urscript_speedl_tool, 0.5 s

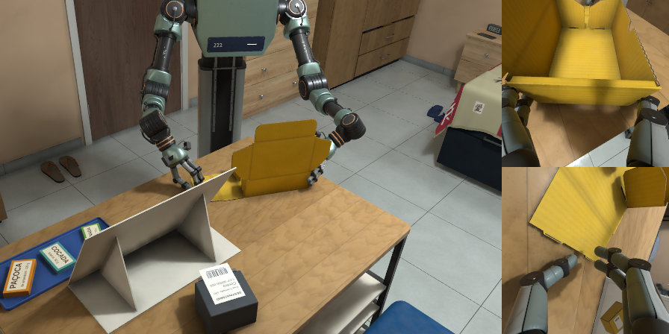R -122 929 1259, 56 76 -31, 67 -64 -37, 24, tips 0 -20 145, 12 21 146, -12 21 147. L 232 924 1391, -74 62 -27, -32 2 95, 126, tips 0 81 142, 12 -90 136, -12 -84 141. Base. Camera 955, 4 56 83, 100 -7 0

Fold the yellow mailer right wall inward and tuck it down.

speedl(in_tool([0.018, 0.012, 0.010, 0.00, 0.00, 0.00]), a=5) # right
rq_move(199) # right
set_thumb([0.000, -0.002, 0.000]) # right
set_index([0.000, 0.000, 0.000]) # right
set_middle([0.000, 0.000, 0.000]) # right
speedl(in_tool([0.000, 0.000, 0.000, 0.00, 0.00, 0.00]), a=5) # left
rq_move(0) # left
set_thumb([0.000, 0.000, 0.000]) # left
set_index([0.000, 0.000, 0.000]) # left
set_middle([0.000, 0.003, 0.002]) # left
set_base([0.000, 0.000, 0.000])
